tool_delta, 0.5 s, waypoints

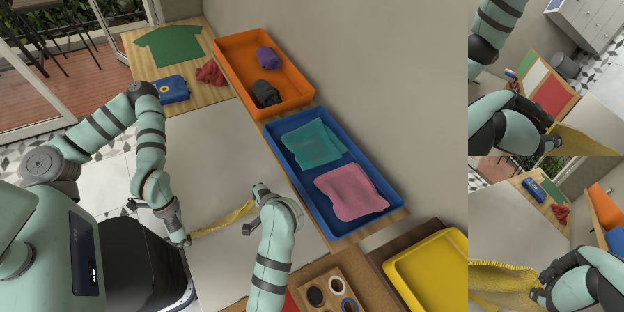R 82 645 216, 3 100 1, -19 0 98, 0, tips 17 35 103, 18 49 105, 4 46 104. L -134 649 119, 13 99 7, -44 -1 90, 0, tips 15 -34 104, 20 -48 105, 4 -46 104. Base. Camera 1696, 1 86 51, 100 -1 0

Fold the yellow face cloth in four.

R490452526500500500500t498515493i498485494m500496498 L506452524500500500499t500481491i498514494m499505497 B500500500
